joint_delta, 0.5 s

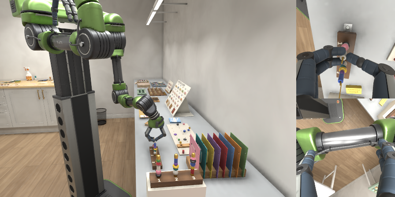R joints -2 78 129 -2 113 1, 267 -211 1560, 0 0 -100, 100 0 0, 126, tips 0 -75 146, 12 74 147, -12 74 147. L joints -21 0 102 -30 -84 -119, 479 117 935, -5 -7 -100, 74 67 -8, 1, tips 0 9 130, 12 -8 130, -12 -9 131. Torso joints 762. Base. Camera 983 -590 1437, -59 76 -27, 79 61 -1

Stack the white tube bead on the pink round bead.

L500498473498526515514t500509500i500491500m500491500 B500500500
